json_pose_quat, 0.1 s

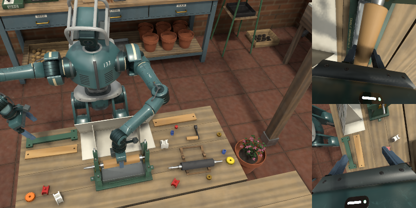R 379 -325 314, 0 43 -90, 100 -1 0, 101. L 524 56 120, 0 1 -100, 100 0 0, 43. Base. Camera 1301 -16 1372, -66 20 -73, 24 97 5
{"right": {"position": [0.379, -0.325, 0.314], "rotation": [0.157, -0.694, -0.685, -0.158], "gripper": 0.101}, "left": {"position": [0.524, 0.056, 0.120], "rotation": [0.004, -0.706, -0.708, -0.004], "gripper": 0.043}, "base": [0.000, 0.000, 0.000]}

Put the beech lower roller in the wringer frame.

{"left": {"position": [0.524, 0.056, 0.116], "gripper": 0.033}}
